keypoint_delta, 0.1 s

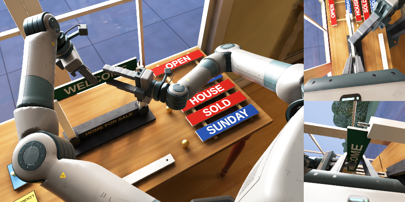R -164 632 605, -92 0 40, 0 100 0, 57. L -215 628 582, 30 94 17, 49 0 -87, 8. Base. Camera 951, -1 79 61, 100 2 0

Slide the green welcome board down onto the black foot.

R500500501500481500500519499 L500500500496500506504500492 B500500500
